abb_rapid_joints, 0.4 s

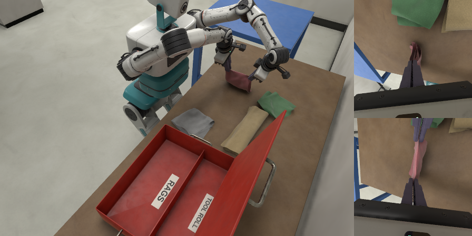R joints 132 1 -108 101 128 -46 87, 332 163 125, 5 40 -91, 2 -92 -40, 4. L joints 119 6 -127 61 131 -111 -133, 461 168 125, -39 36 -85, 3 -92 -40, 3. Torso joints 286. Base. Camera 704 -803 904, -38 53 -76, 81 59 1
T_ROB_R: MoveAbsJ [131.8,0.6,-107.6,101.2,128.4,-46.0,87.2], vmax, fine, tool0;
T_ROB_R: g_MoveTo 3.7;
T_ROB_L: MoveAbsJ [119.1,6.2,-127.4,61.2,131.3,-110.5,-133.1], vmax, fine, tool0;
T_ROB_L: g_MoveTo 2.7;
Set_torso [286.3];
Set_base [0.0,0.0,0.0];

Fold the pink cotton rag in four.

T_ROB_R: MoveAbsJ [132.8,3.6,-111.6,106.5,128.1,-46.1,86.2], vmax, fine, tool0;
T_ROB_R: g_MoveTo 2.6;
T_ROB_L: MoveAbsJ [115.7,3.1,-125.4,58.6,133.2,-107.0,-131.4], vmax, fine, tool0;
T_ROB_L: g_MoveTo 2.8;
Set_base [-0.1,0.0,0.0];
